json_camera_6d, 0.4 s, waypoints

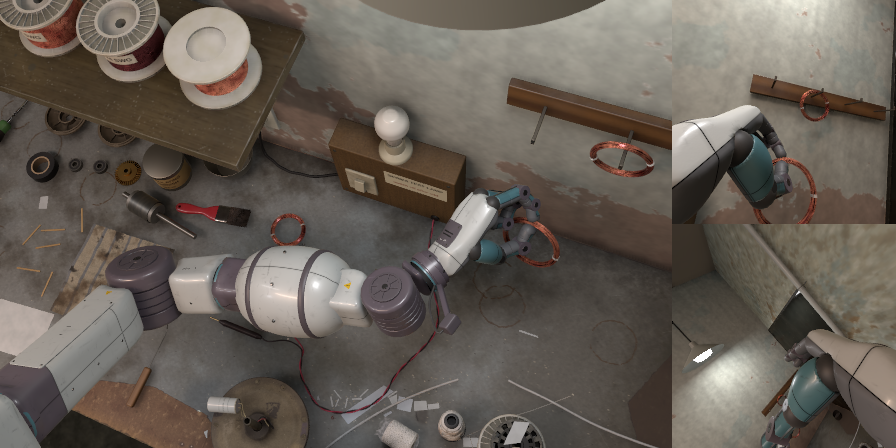R 33 464 492, -8 -85 53, 93 -25 -27, 119, tips 21 -14 152, 30 130 154, 6 130 155. L 303 -5 1158, 92 -7 38, -5 96 29, 0, tips 23 -44 133, 28 -68 135, 8 -56 79. Camera 1417, -14 -36 -92
{"right": {"position": [0.033, 0.464, 0.492], "rotation": [-0.363, -0.470, -0.805, 0.929, -0.254, -0.271], "gripper": 0.119, "thumb": [0.021, -0.014, 0.152], "index": [0.030, 0.130, 0.154], "middle": [0.006, 0.130, 0.155]}, "left": {"position": [0.303, -0.005, 1.158], "rotation": [0.386, 0.281, -0.879, -0.047, 0.957, 0.285], "gripper": 0.000, "thumb": [0.023, -0.044, 0.133], "index": [0.028, -0.068, 0.135], "middle": [0.008, -0.056, 0.079]}}

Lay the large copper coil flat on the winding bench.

{"right": {"position": [0.033, 0.463, 0.492], "rotation": [-0.362, -0.470, -0.805, 0.929, -0.253, -0.270], "gripper": 0.119, "thumb": [0.021, -0.014, 0.152], "index": [0.030, 0.130, 0.154], "middle": [0.006, 0.130, 0.155]}, "left": {"position": [0.335, 0.039, 1.237], "rotation": [0.438, 0.237, -0.867, -0.300, 0.948, 0.108], "gripper": 0.000, "thumb": [0.026, -0.052, 0.129], "index": [0.029, -0.060, 0.131], "middle": [0.008, -0.056, 0.079]}}
